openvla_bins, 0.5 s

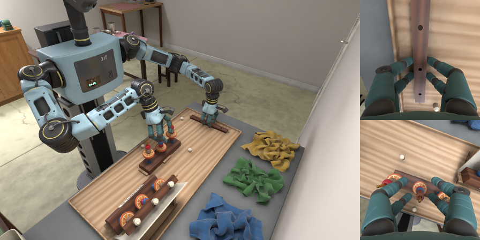R -68 63 864, 30 80 52, -28 60 -75, 44, tips 19 -30 131, 19 30 131, -19 25 129, -19 -25 130. L 154 12 1129, -2 78 63, -56 51 -65, 24, tips 19 20 131, 19 -20 131, -19 -20 131, -19 21 131. Base. Camera 736, 2 -78 -63

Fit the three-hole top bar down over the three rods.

74 109 100 128 128 128 104 128 128 128 128 128 128 128 128 129 128 127 129 127 124 123 128 130 130 12 128 119 125 128 141 123 128 141 123 128 115 123 128 128 128
